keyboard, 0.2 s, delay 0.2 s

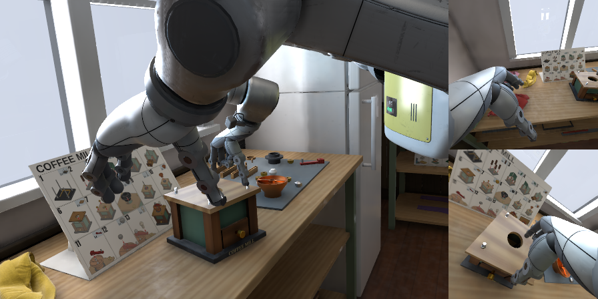R -14 293 957, 0 100 2, -66 -1 75, 63, tips 10 -2 134, 16 108 135, 6 47 81, -11 43 71. L -75 132 424, 8 86 51, 94 10 -32, 104, tips 9 10 133, 25 -112 135, 6 -113 135, -11 -113 131. Base. Camera 473, -2 23 97, 100 8 0

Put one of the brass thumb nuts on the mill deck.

R> d13 f2 w46 e5 x23 thumb 1 7 0 index 0 -7 0
